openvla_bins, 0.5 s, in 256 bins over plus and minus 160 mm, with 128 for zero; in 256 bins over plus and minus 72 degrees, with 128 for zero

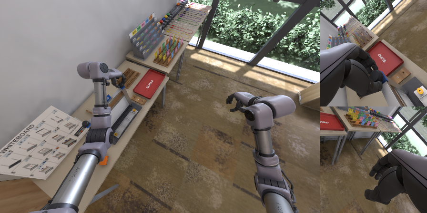R 399 -3 605, 0 45 89, 0 -89 45, 33, tips 15 23 124, 23 70 125, 5 71 125, -11 40 66, -27 37 59. L -263 -148 711, -1 45 89, -59 72 -37, 26, tips 15 -26 124, 22 -68 125, 5 -67 125, -12 -43 56, -28 -40 51. Base. Head 0 63. Camera 885, 0 -45 -89

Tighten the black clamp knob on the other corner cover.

128 128 128 128 128 128 88 128 128 128 128 128 128 128 128 128 128 128 128 128 128 128 127 128 128 128 142 156 75 128 143 132 129 120 130 128 123 129 128 128 128 128 128 128 128 128 128 128 128
